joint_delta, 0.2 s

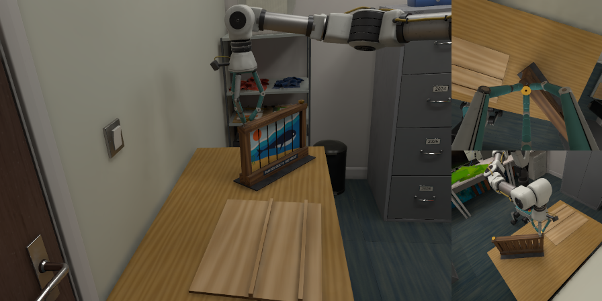R joints 84 54 -62 46 -108 100 -77, 642 -535 237, 0 0 -100, -42 -91 0, 16, tips 0 -15 199, 12 6 199, -12 6 199. Torso joints 317. Base. Camera 679 574 595, 3 -92 -38, -100 0 -8

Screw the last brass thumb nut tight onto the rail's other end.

R503487498478495494491485t500513496i484489493m515489493
